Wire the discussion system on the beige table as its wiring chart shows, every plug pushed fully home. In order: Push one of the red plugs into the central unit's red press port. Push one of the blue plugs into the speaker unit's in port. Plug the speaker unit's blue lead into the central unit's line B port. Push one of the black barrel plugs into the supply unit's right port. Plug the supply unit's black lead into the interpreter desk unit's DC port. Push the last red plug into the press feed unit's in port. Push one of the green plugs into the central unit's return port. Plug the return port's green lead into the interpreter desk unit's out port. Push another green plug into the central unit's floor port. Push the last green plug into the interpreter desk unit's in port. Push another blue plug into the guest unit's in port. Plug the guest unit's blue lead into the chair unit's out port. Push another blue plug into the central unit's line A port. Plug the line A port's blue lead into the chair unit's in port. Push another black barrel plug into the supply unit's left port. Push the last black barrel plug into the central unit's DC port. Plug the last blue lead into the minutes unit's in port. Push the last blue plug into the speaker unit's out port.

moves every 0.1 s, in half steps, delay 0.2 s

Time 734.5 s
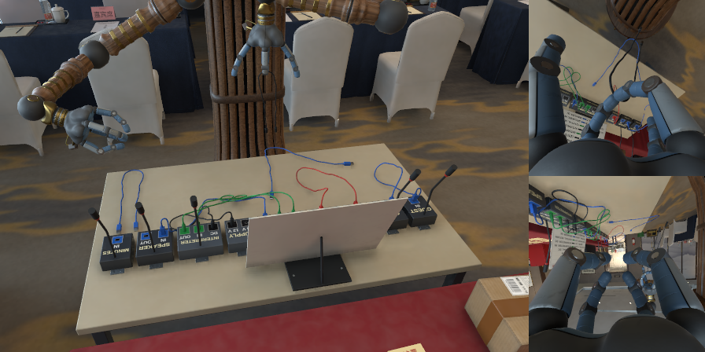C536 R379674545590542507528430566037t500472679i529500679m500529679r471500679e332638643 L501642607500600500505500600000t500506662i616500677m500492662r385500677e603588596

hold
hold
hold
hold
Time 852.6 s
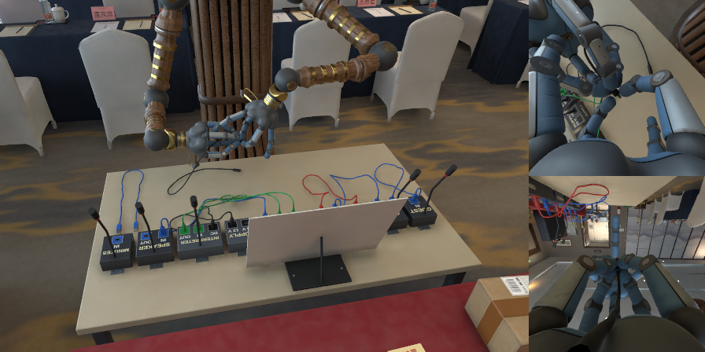C536 R474689567597512521493432573007t500487678i515500678m500514677r488500677e381692653 L479693567444582489481500598016t500519663i617500677m500484662r383500677e610632625

R500498503502502501500 L516472515i516500490r484500489
R500498503510508503500e477494507 L518468522t500501500i514500489m500498500r485500489
R499498504519514508500e452486513 L516468531i511500491r488500491
R498498506524518509500e441482517 L511470537i505500496r493500494
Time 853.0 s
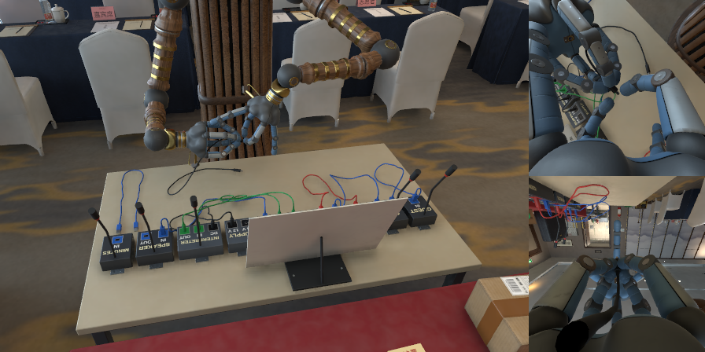C536 R474689567597513520494431572007t500487678i515500678m500514677r488500677e381692653 L482689569444582489481500598022t500521663i637500665m500479663r365500666e612631626

R498498506525518507500e439478516 L509472543
R498498506526518505500e439474513 L508474547i505500496
R499498504525518504500e439472510 L508478545i503500497r499500499
R499498504523520506500e440472509 L503486528r499500499
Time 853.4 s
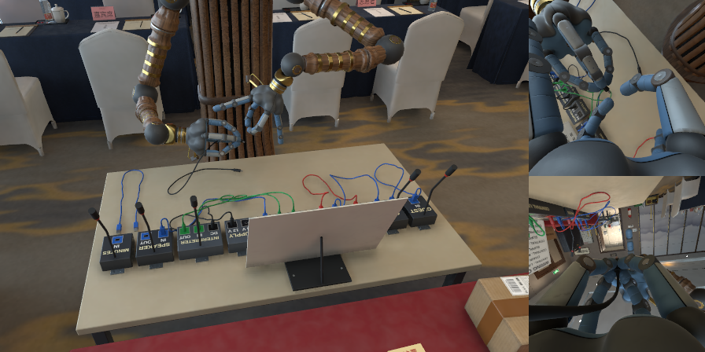C536 R474689567598516509509417555007t500487678i515500678m500514677r488500677e366686658 L485682579444582488480501598023t500521663i644500659m500478663r355500658e618627632

R499498504525520504500t500517490i477498485m499481489r521500487e442468505 L501494511i502500498
R499498504525520504500t500516490i477500485m500478486r522500485e443466504 Li504500496
R499500504523520503500e446464501
R499498507524520501500e447462496
